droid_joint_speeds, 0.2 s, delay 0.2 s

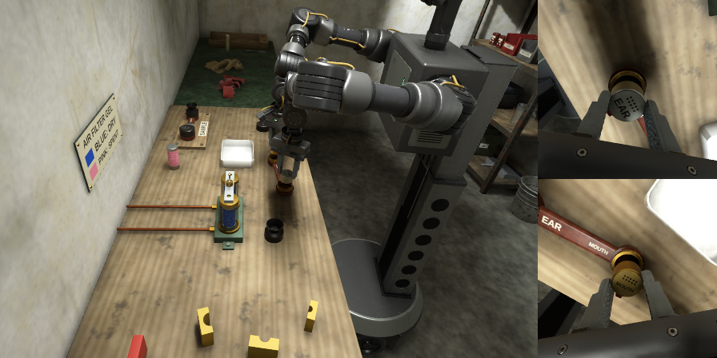R joints 102 -3 -110 90 -69 12 -54, 492 14 84, 0 1 -100, 84 -54 0, 36. L joints 105 25 -114 120 -68 2 68, 450 180 82, 1 0 -100, 91 -42 1, 42. Torso joints 738. Base. Camera 492 1087 707, 1 -81 -59, -100 -7 7

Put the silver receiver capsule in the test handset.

[-0.08, -0.05, -0.05, -0.12, 0.03, -0.03, -0.06, 0.77, -0.10, 0.02, -0.04, -0.06, 0.04, -0.08, -0.09, 0.71, -0.001, 0.000, 0.000, 0.00]
